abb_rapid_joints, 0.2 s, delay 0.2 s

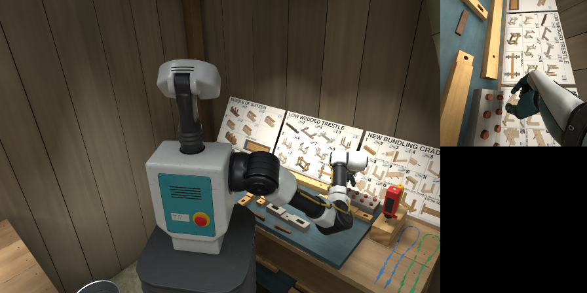R joints 20 41 82 42 -60 -42, 540 -528 111, 20 -38 -90, 89 46 1, 14, tips 15 26 125, 16 67 126, 6 43 75, -10 40 66, -22 40 59. Torso joints 422. Base. Camera -740 -264 960, 86 21 -47, 20 -98 -7
MoveAbsJ [20.0,41.3,81.9,42.5,-59.5,-42.2], vmax, fine, tool0;
g_MoveTo 13.7;
Set_thumb [14.9,26.4,124.6];
Set_index [15.5,66.8,125.7];
Set_middle [6.3,43.5,74.7];
Set_ring [-9.9,40.0,65.8];
Set_little [-21.6,39.5,59.4];
Set_torso [421.7];
Set_base [0.0,0.0,0.0];

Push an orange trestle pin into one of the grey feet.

MoveAbsJ [20.5,41.4,80.9,43.0,-59.7,-42.9], vmax, fine, tool0;
Set_index [15.4,66.9,125.7];
Set_middle [5.9,43.6,75.1];
Set_ring [-9.9,39.9,65.8];
Set_little [-21.1,39.6,58.8];
Set_base [0.4,0.6,0.0];
